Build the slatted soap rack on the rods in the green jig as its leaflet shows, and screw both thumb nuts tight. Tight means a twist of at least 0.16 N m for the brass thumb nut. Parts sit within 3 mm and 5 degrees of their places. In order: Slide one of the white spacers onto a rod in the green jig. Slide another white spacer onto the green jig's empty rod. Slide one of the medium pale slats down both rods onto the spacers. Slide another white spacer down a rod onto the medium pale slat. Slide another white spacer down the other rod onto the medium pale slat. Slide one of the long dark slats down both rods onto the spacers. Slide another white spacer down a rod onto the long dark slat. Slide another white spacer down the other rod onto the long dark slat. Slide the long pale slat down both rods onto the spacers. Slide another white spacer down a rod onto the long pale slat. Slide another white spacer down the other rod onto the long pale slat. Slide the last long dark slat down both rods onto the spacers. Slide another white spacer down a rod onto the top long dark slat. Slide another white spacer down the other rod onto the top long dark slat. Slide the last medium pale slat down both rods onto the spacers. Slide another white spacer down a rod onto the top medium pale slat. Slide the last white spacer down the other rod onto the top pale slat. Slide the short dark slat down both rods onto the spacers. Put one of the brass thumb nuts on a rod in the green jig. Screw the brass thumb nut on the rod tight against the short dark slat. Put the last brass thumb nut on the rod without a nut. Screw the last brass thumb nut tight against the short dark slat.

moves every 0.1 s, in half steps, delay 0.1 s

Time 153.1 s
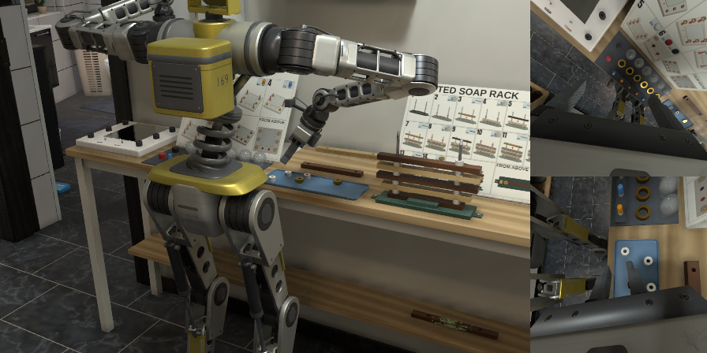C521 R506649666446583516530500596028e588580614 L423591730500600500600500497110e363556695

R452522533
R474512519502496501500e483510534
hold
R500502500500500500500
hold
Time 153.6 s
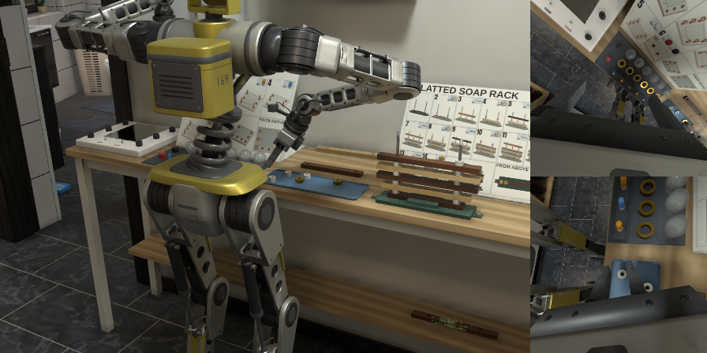C521 R499652671446583515526500597028e584583623 L423591730500600500600500497110e363555695

hold
hold
R502512501
R502528501
R502540501
R502542501
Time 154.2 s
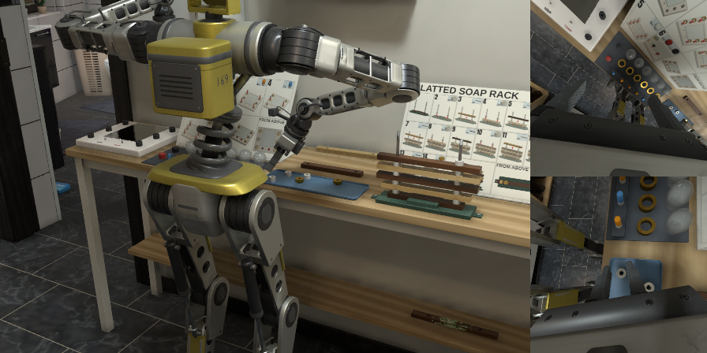C521 R499656671446583515526500597028e583585622 L423591730500600500600500497110e363555695

R500532500
R500518500
R500510500
R502504501
hold
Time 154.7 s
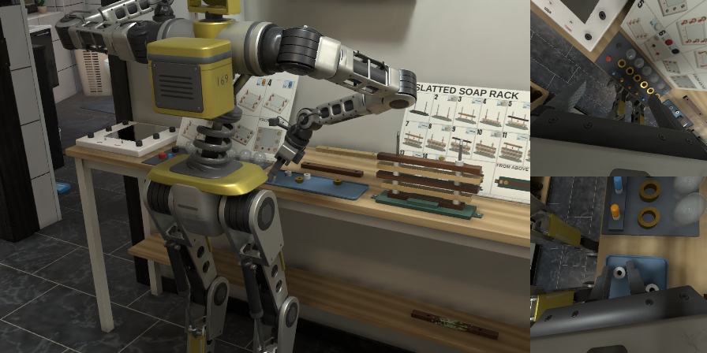C521 R500663671446583515526500597028e582588623 L423591730500600500600500497110e363555695

hold
R500498500500500500488
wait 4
R500500500500500500496
hold
hold
R501490498
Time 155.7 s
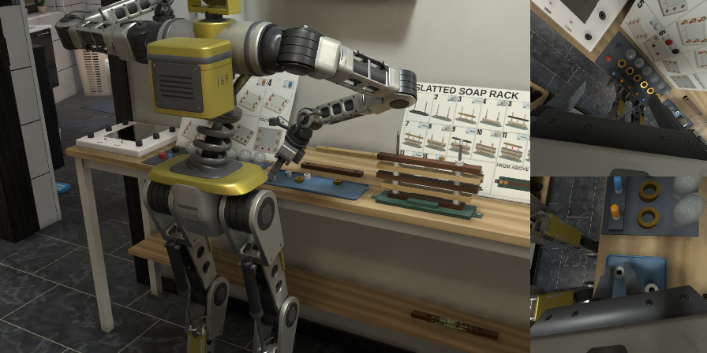C521 R500663671446583515526500597019e582588623 L423591730500600500600500497110e363555695

R503474497
R519458491
R537448482
R557444471
R571446464500500500500e537442427
